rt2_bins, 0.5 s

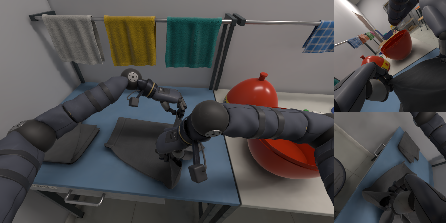R 369 -20 914, 12 -20 -97, 21 96 -17, 2, tips 16 42 123, 20 59 126, 3 57 125, -13 53 122, -28 54 110. L 549 -41 931, -1 -33 -94, 4 94 -33, 0, tips 14 -51 119, 22 -60 126, 4 -52 123, -13 -52 121, -28 -53 110. Base. Head 0 42. Camera 134 0 1327, 74 0 -67, 0 -100 0

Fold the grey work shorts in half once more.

0 133 179 136 114 137 127 255 128 128 128 128 128 128 128 128 128 128 128 128 128 128 128 134 183 138 108 130 122 255 128 128 128 128 128 128 128 128 128 128 128 128 128 128 128 128 128 128 128 128
